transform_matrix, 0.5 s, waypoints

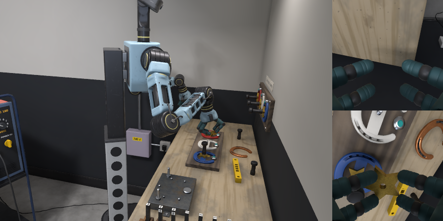R 366 -224 128, 27 -5 -96, 96 -9 28, 22, tips 19 -19 109, 19 19 109, -19 19 109, -19 -20 109. L 422 279 111, 39 5 -92, -81 50 -32, 32, tips 19 24 110, 19 -24 109, -19 -24 109, -19 24 110. Base. Camera -154 -1258 609, 24 92 -30, 97 -25 3
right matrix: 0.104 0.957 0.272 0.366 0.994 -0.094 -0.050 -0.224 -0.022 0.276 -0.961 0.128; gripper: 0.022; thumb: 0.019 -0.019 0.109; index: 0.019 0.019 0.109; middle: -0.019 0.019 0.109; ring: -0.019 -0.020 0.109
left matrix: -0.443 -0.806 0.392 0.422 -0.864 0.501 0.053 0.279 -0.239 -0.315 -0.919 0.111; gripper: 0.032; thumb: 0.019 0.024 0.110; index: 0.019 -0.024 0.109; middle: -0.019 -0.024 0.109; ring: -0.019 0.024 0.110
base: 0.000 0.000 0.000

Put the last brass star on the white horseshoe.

right matrix: -0.107 0.994 0.003 0.391 0.994 0.107 0.000 -0.139 -0.001 0.003 -1.000 0.069; gripper: 0.008; thumb: 0.019 -0.013 0.106; index: 0.019 0.010 0.104; middle: -0.019 0.010 0.104; ring: -0.019 -0.011 0.104
left matrix: -0.444 -0.806 0.392 0.422 -0.864 0.501 0.051 0.279 -0.237 -0.316 -0.919 0.111; index: 0.019 -0.023 0.109; middle: -0.019 -0.023 0.109
